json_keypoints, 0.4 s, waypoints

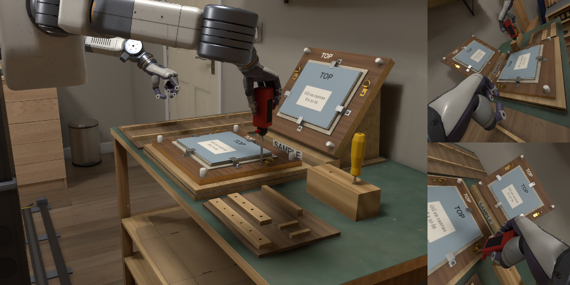R 569 -160 211, 8 -11 -99, 90 43 2, 35, tips 14 21 124, 19 71 125, 4 72 125, -13 72 121, -27 68 110. L 468 270 162, 9 -24 -97, -63 74 -24, 5, tips 17 -33 106, 18 -61 108, 6 -43 74, -9 -40 65, -22 -39 59. Base. Camera -81 -1177 493, 43 85 -30, 89 -45 0
{"right": {"points": [560.1, -146.5, 330.1, 544.3, -172.3, 210.8, 594.2, -148.3, 211.8], "thumb": [14.3, 21.4, 124.3], "index": [19.0, 71.5, 125.0], "middle": [3.5, 72.0, 125.1], "ring": [-12.8, 72.1, 121.2], "little": [-27.4, 68.3, 109.6]}, "left": {"points": [457.1, 298.4, 277.6, 460.7, 279.2, 158.5, 476.2, 261.1, 164.5], "thumb": [17.1, -32.6, 106.3], "index": [17.9, -61.3, 108.1], "middle": [6.1, -43.2, 73.7], "ring": [-9.5, -40.2, 65.4], "little": [-21.7, -39.3, 59.2]}, "base": [0.0, 0.0, 0.000]}

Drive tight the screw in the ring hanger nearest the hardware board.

{"right": {"points": [560.7, -148.6, 325.2, 551.2, -171.0, 206.0, 587.7, -153.8, 206.7], "thumb": [19.1, 68.4, 103.4], "index": [19.6, 45.0, 116.0], "middle": [5.0, 58.1, 120.4], "ring": [-11.8, 64.2, 118.8], "little": [-27.3, 68.2, 109.6]}, "left": {"points": [458.0, 298.0, 277.3, 461.5, 278.9, 158.2, 477.1, 260.7, 164.1], "thumb": [17.1, -32.6, 105.5], "index": [17.9, -60.6, 108.1], "middle": [6.1, -43.3, 73.4], "ring": [-9.5, -40.2, 65.5], "little": [-21.6, -39.3, 59.3]}, "base": [0.0, -0.2, 0.000]}
